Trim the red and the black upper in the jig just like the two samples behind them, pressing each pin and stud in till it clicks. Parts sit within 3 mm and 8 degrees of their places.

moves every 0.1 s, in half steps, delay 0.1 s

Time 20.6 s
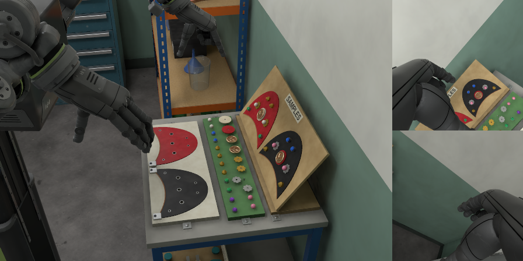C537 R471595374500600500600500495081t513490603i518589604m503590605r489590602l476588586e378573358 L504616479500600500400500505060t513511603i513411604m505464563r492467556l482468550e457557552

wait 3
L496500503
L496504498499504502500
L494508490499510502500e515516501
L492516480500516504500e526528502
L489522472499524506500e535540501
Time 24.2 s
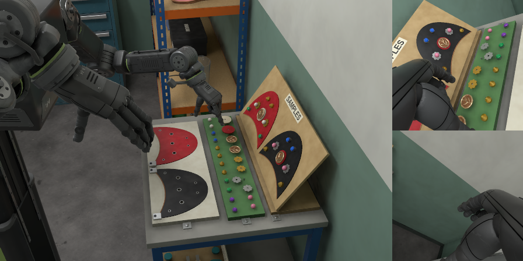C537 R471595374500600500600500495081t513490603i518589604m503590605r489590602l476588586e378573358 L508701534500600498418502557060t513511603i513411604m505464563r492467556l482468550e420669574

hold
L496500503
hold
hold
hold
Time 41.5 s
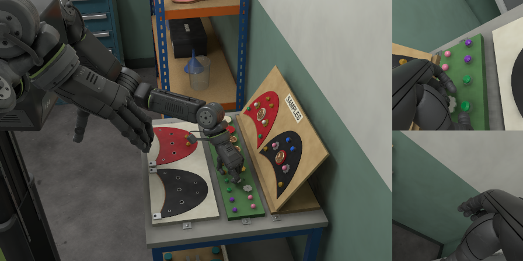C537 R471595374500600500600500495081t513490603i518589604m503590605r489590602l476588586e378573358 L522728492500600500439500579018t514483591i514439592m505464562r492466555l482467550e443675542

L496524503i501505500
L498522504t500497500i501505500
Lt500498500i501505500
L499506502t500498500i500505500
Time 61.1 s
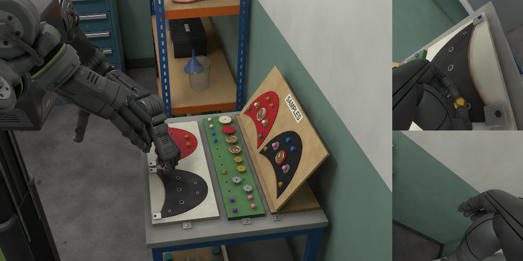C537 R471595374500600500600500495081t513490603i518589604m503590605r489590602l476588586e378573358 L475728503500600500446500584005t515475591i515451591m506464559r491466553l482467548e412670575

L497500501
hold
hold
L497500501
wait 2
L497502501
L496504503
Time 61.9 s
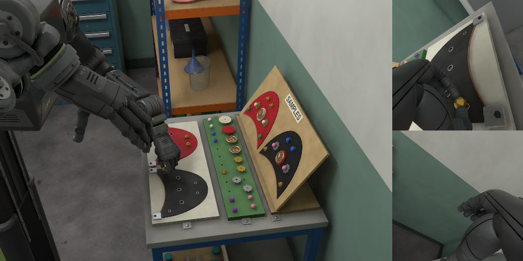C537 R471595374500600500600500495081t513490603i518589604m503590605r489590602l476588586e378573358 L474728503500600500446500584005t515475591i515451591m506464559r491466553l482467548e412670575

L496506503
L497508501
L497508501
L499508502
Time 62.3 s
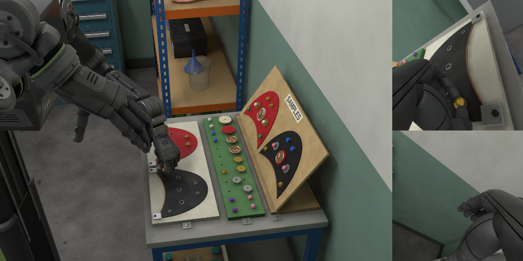C537 R471595374500600500600500495081t513490603i518589604m503590605r489590602l476588586e378573358 L474729503500600500446500584005t515475591i515451591m506464559r491466553l482467548e412670574

L499506502
hold
hold
hold
hold
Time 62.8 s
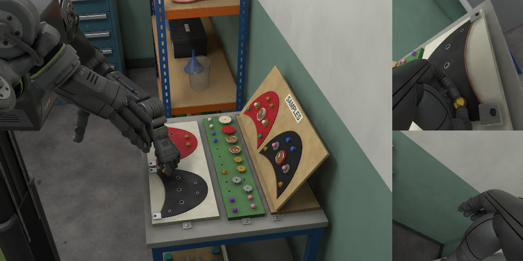C537 R471595374500600500600500495081t513490603i518589604m503590605r489590602l476588586e378573358 L474730503500600500446500584005t515475591i515451591m506464559r491466553l482467548e412670574

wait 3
L499498502
hold
Lt500498499i500501500
hold
hold
Lt500499500
Lt500501500i500500499
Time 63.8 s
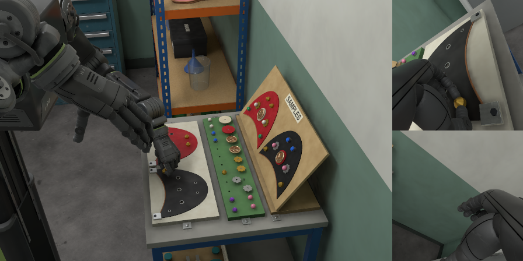C537 R471595374500600500600500495081t513490603i518589604m503590605r489590602l476588586e378573358 L474730503500600500446500584005t515475591i515450592m506464559r491466553l482467548e412670574

L497498501i500499500
Lt500502500i500498500
L499496502t500503500i500498500
L499496502t500503500i500497500
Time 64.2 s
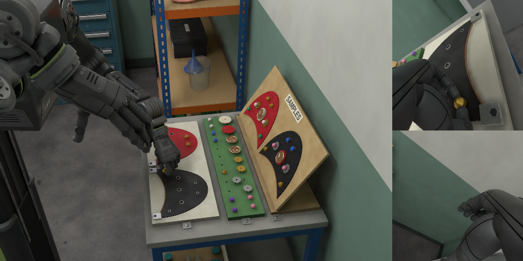C537 R471595374500600500600500495081t513490603i518589604m503590605r489590602l476588586e378573358 L474730503500600500446500584008t515477591i515449592m506464559r491466553l482467548e412670574

L500488500t499507500i499490499m500500501r500500501l500500501
L500478500500498500500t499505500i499491500m500500502r500500502
L509464500500488500500t500502500i499494500m500500502l500500501
L520458501500476500500m500500502r500500502l501500501
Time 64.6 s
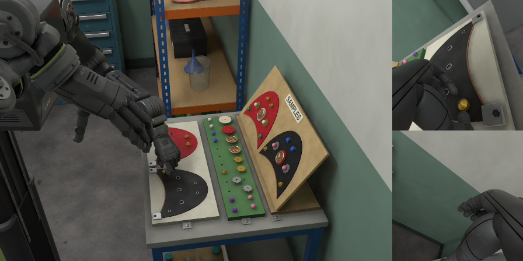C537 R471595374500600500600500495081t513490603i518589604m503590605r489590602l476588586e378573358 L475728503500600500445500584018t514483591i514440591m506464561r491466554l482467548e412670575

L551460500500466500500l501500501
L582468500500462500500
L609478500500460500500l500500501
L623490500501460498500
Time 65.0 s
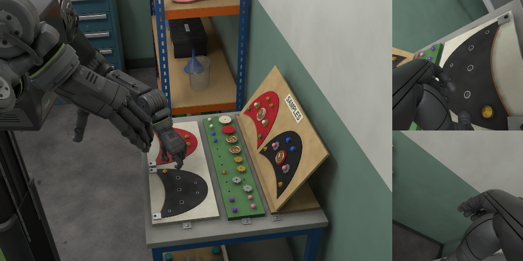C537 R471595374500600500600500495081t513490603i518589604m503590605r489590602l476588586e378573358 L484721503499600500430500572018t514482591i514439592m506464562r491466555l482467550e415674569

L628496498501460498500
L630500499501462498500
L621508499499462497500
L607520499499462497500
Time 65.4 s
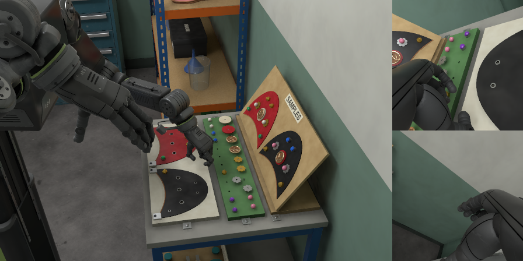C537 R471595374500600500600500495081t513490603i518589604m503590605r489590602l476588586e378573358 L507721503499600500416499554018t514482591i514439592m506464562r491466555l482467550e428677556

L578534500501460498500
L548540501501462498500
L521530502501474498500
L506516501
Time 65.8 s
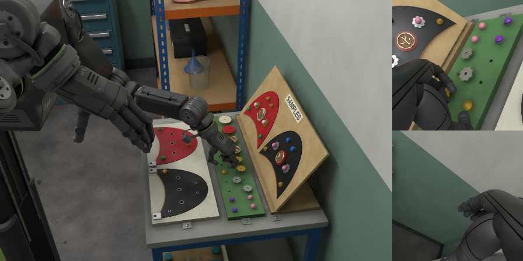C537 R471595374500600500600500495081t513490603i518589604m503590605r489590602l476588586e378573358 L520726502499600500406499533018t514482591i514439592m506464562r491466555l482467550e433679546

hold
hold
hold
hold
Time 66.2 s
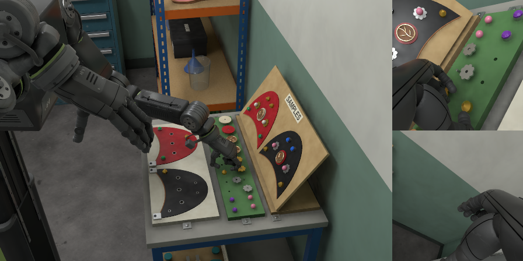C537 R471595374500600500600500495081t513490603i518589604m503590605r489590602l476588586e378573358 L520728502500600500405500530018t514482591i514439592m506464562r491466555l482467550e432679545

L499510502t500495500i500505500
L498520504
L498524504i501505500
L497522501t500498500i501505500
L497514501i501505500
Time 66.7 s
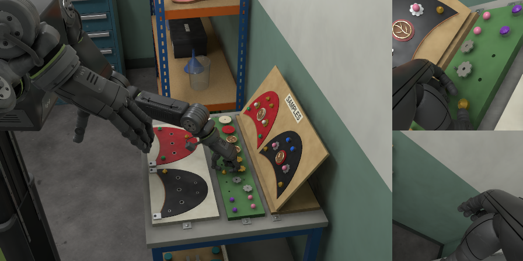C537 R471595374500600500600500495081t513490603i518589604m503590605r489590602l476588586e378573358 L520731503500600500405500530011t514478591i515444592m506464562r491466555l482467550e432679545

Lt500498500i500505500
Lt500497499i500505500
Lt500496500i500505501
Lt500501500i500500501
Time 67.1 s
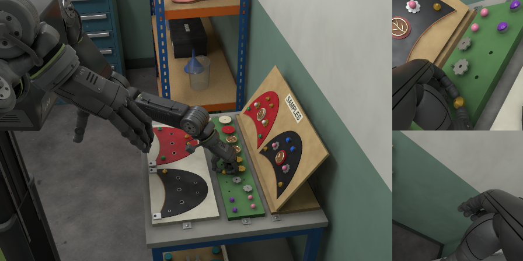C537 R471595374500600500600500495081t513490603i518589604m503590605r489590602l476588586e378573358 L520732502500600500405500530006t514475590i515450591m506464562r491466555l482467550e432679545

Lt500500499i500500499m500500499r500500499l501500499
Lm500500498r500500498l501500498
Lt500497500i500502500
L499494502m500500498r500500498
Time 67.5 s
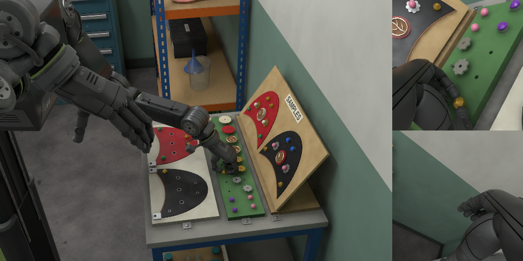C537 R471595374500600500600500495081t513490603i518589604m503590605r489590602l476588586e378573358 L520732502500600500405500530006t514476590i515450591m506464561r491466554l482467549e432679544

L499486502
L499476502
L497468501
L491460496500506500500
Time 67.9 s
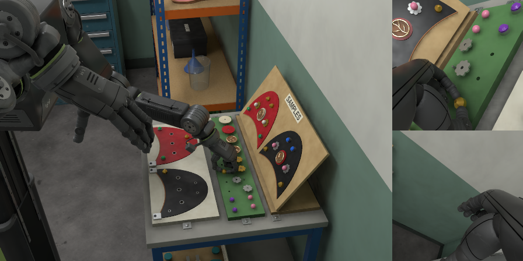C537 R471595374500600500600500495081t513490603i518589604m503590605r489590602l476588586e378573358 L520729502500600500405500530005t514475591i515451592m506464559r491466553l482467548e432679545

L482454487500514500500
L460456467500518500500
L440466446500520500500
L420478427500520500500
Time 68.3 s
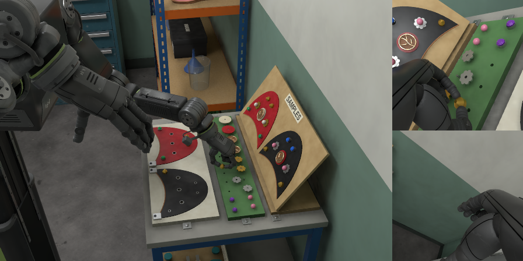C537 R471595374500600500600500495081t513490603i518589604m503590605r489590602l476588586e378573358 L517723499500600500407500537005t514475591i515451592m506464559r491466553l482467548e430679547

L412488417500522500500
L405496411499522502500
L404500410499522502500
L404500410499520502500
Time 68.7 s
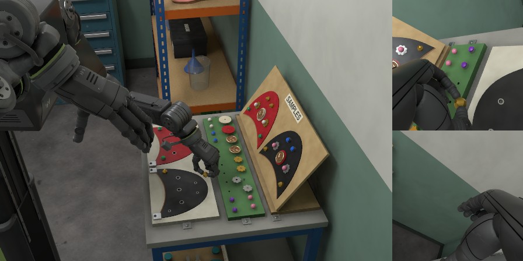C537 R471595374500600500600500495081t513490603i518589604m503590605r489590602l476588586e378573358 L500721482500600501413500550005t514475591i515451592m506464559r491466553l482467548e424682544

L404502413499520502500
L411510418500520500500
L420520427498522499500e477508480
L441534447498522499500e492502494
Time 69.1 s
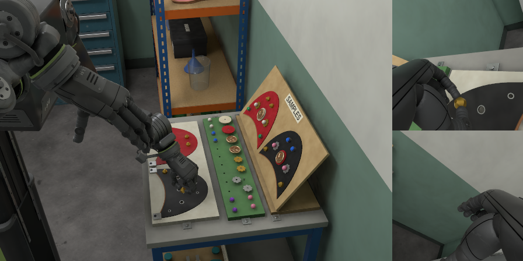C537 R471595374500600500600500495081t513490603i518589604m503590605r489590602l476588586e378573358 L486722469500600501419500559005t514475591i515451592m506464559r491466553l482467548e417684539

L464540469497520501500
L482530487499514502500
L493516496
hold
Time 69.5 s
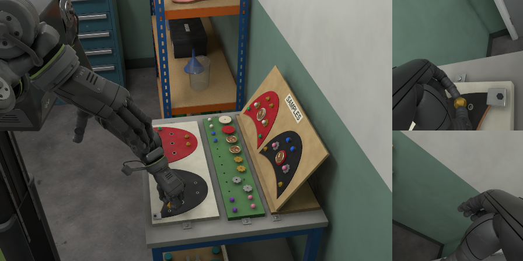C537 R471595374500600500600500495081t513490603i518589604m503590605r489590602l476588586e378573358 L480728463500600500426500567005t514475591i515451592m506464559r491466553l482467548e418684539

hold
hold
hold
L498500504
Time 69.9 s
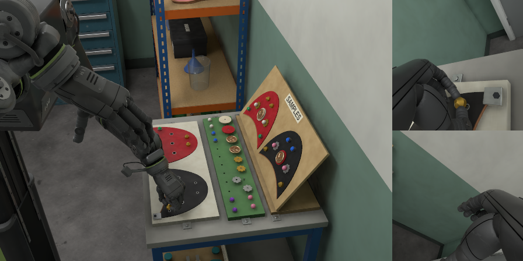C537 R471595374500600500600500495081t513490603i518589604m503590605r489590602l476588586e378573358 L480728463500600500426500567005t514475591i515451592m506464559r491466553l482467548e418684539

L498502504
L499504502
L499506502
L497508501
L497510501
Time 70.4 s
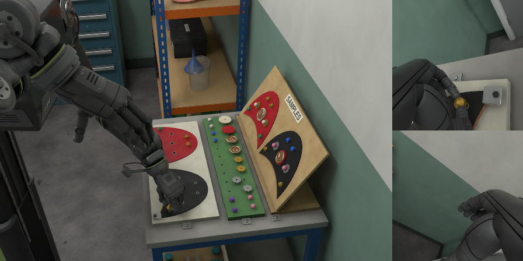C537 R471595374500600500600500495081t513490603i518589604m503590605r489590602l476588586e378573358 L480729463500600500426500567005t514475591i515451592m506464559r491466553l482467548e418684539

hold
hold
hold
hold
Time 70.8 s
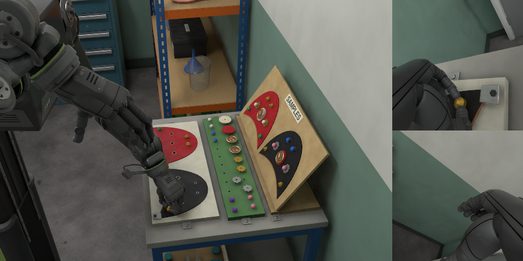C537 R471595374500600500600500495081t513490603i518589604m503590605r489590602l476588586e378573358 L480730463500600500426500567005t514475591i515451592m506464559r491466553l482467548e417684539

Lt500499499i500501499
L499498502t501500500i500501500
Lt500501500i500499500
Lt500502500i500498500
L498496504t499503500i499497500
L498494504t499503500i499497500
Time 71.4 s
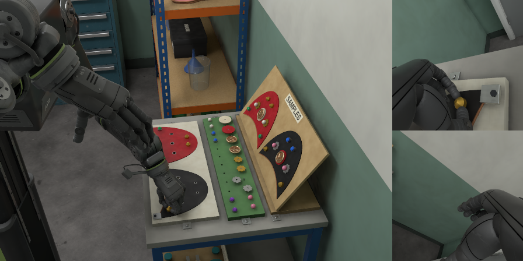C537 R471595374500600500600500495081t513490603i518589604m503590605r489590602l476588586e378573358 L480730463500600500426500567008t514477591i515449592m506464559r491466553l482467548e418684539

L498488504t499507500i499490499m500500501r500500501l500500501
L498478504t500505500m500500502r500500502
L504464511t500502499m500500502
L510456525500498500500m500500502l500500501
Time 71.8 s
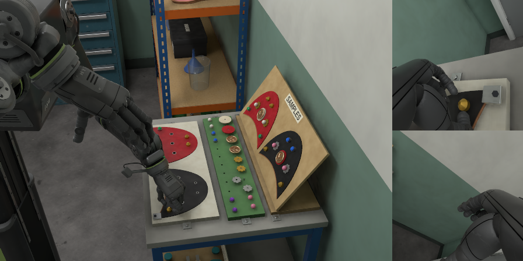C537 R471595374500600500600500495081t513490603i518589604m503590605r489590602l476588586e378573358 L480727464500600500426500567019t513483591i514439591m506464561r491466555l482467549e418684540

L524458556r500500501
L536468586500496500500
L547482612
L553492624500496500500
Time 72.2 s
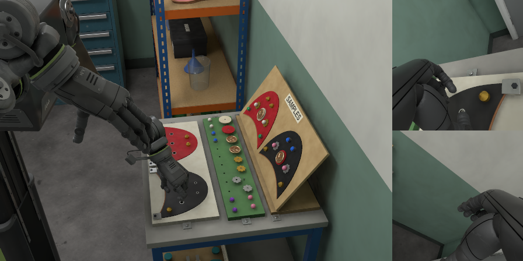C537 R471595374500600500600500495081t513490603i518589604m503590605r489590602l476588586e378573358 L484721473500600500425500566018t513482590i514439591m506464562r491466555l482467550e420682549

L556498627
L556498627500496500500
L555498629
L555498629500496500500
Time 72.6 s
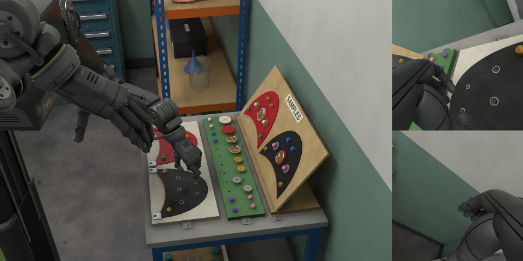C537 R471595374500600500600500495081t513490603i518589604m503590605r489590602l476588586e378573358 L495721498500600500424500565018t513482590i514439591m506464562r491466555l482467550e423675563

L557498630
L557498630501496498500
L557498630
L556502627498496499500
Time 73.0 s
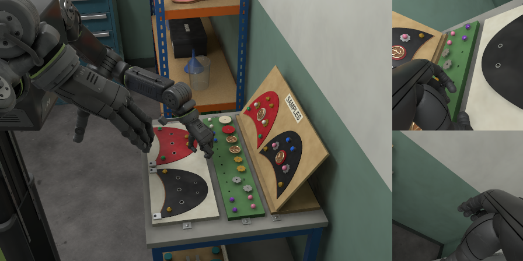C537 R471595374500600500600500495081t513490603i518589604m503590605r489590602l476588586e378573358 L505721520500600500423500563018t513482590i514439591m506464562r491466555l482467550e425667574

L554508622500496500500
L548520611500496500500
L536532582501496498500
L521540553501496498500
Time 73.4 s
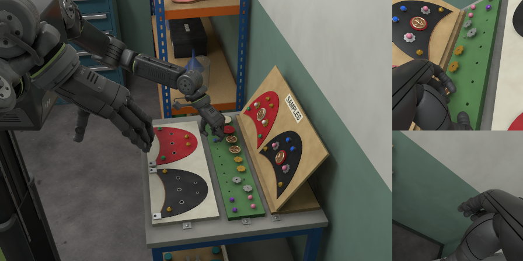C537 R471595374500600500600500495081t513490603i518589604m503590605r489590602l476588586e378573358 L513723537499600500422500562018t513482590i514439591m506464562r491466555l482467550e429662578

L508532524
hold
hold
L497500501
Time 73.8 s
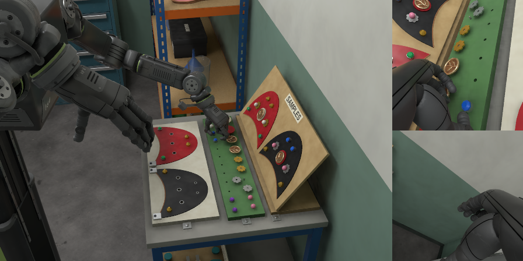C537 R471595374500600500600500495081t513490603i518589604m503590605r489590602l476588586e378573358 L515728542500600500421500561018t513482590i514439591m506464562r491466555l482467550e430663577

hold
hold
L498508499t501495500i500505500
L498518499
L498524499i501505500
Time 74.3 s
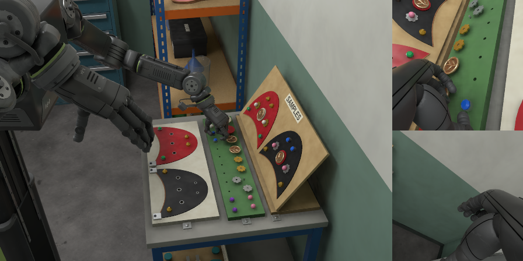C537 R471595374500600500600500495081t513490603i518589604m503590605r489590602l476588586e378573358 L515729542500600500421500561013t514479590i514442591m506464562r491466555l482467550e430664577

L497522501i500505500
L497514501t500499500i500504500
Lt500498500i500504500
Lt500497500i500504500
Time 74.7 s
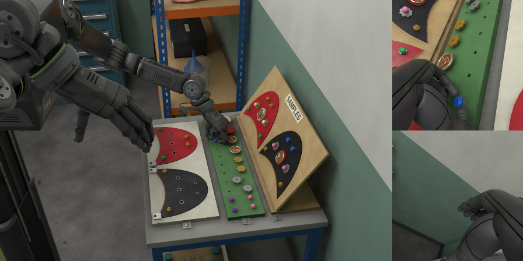C537 R471595374500600500600500495081t513490603i518589604m503590605r489590602l476588586e378573358 L515732542500600500421500561009t514477590i515447591m506464562r491466555l482467550e430665575

Lt500496500i500504501
Li500504501
Lt500500499i500501500
Lm500500499r500500499l500500499
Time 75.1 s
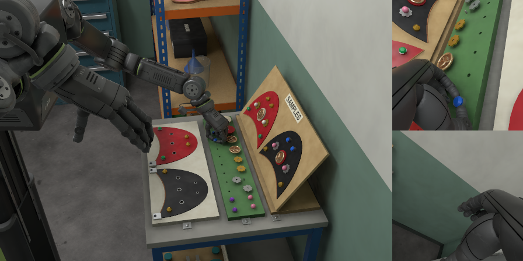C537 R471595374500600500600500495081t513490603i518589604m503590605r489590602l476588586e378573358 L515732542500600500421500561005t514475591i515450592m506464562r491466555l482467550e430665575

Lm500500498r500500498
L497494501t500498500i500501500l500500498
L497486501m500500498r500500498
L499476502
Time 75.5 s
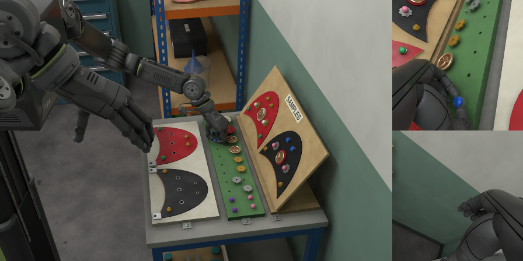C537 R471595374500600500600500495081t513490603i518589604m503590605r489590602l476588586e378573358 L515732542500600500421500561005t514475590i515450591m506464560r492466554l482467548e430664576

L498468499
L496458489t501498499
L490452475
L483456443
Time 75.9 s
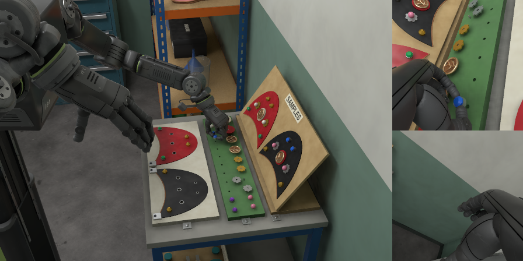C537 R471595374500600500600500495081t513490603i518589604m503590605r489590602l476588586e378573358 L515726541500600500421500561005t515475590i515450592m506464559r492466553l482467548e429663578

L475466410
L469480382
L466490370
L464494364
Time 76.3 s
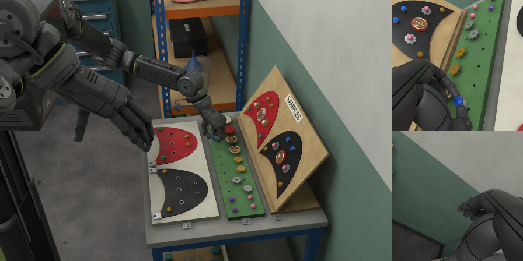C537 R471595374500600500600500495081t513490603i518589604m503590605r489590602l476588586e378573358 L511721526500600500421500561005t515474590i515450592m506464559r492466553l482467548e428667574

L462498363
L462498363
L461500365t499499500i500503499
L465508371
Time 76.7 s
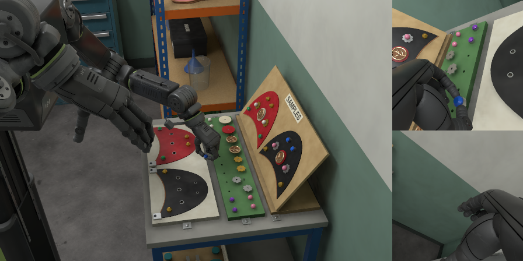C537 R471595374500600500600500495081t513490603i518589604m503590605r489590602l476588586e378573358 L504721499500600500421500561005t515475590i515450592m506464559r492466553l482467548e429675561

L469518382
L476532413
L484540446
L490532475
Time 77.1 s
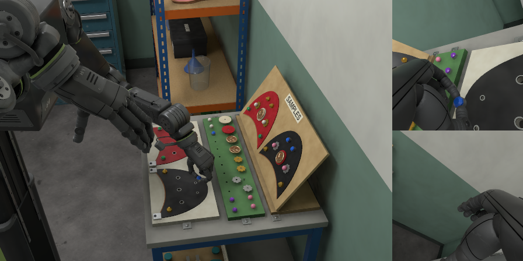C537 R471595374500600500600500495081t513490603i518589604m503590605r489590602l476588586e378573358 L500725482500600500421500561005t514475591i515451592m506464559r492466553l482467548e428679549

hold
hold
hold
hold
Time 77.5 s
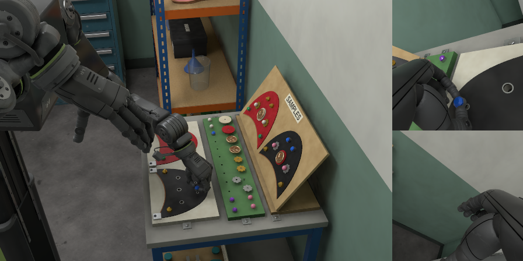C537 R471595374500600500600500495081t513490603i518589604m503590605r489590602l476588586e378573358 L499728481500600500421500561005t514475591i515451591m506464559r492466553l482467548e428680548

L499502502502498505500
L501504503504496511500
L501506503
L500508504
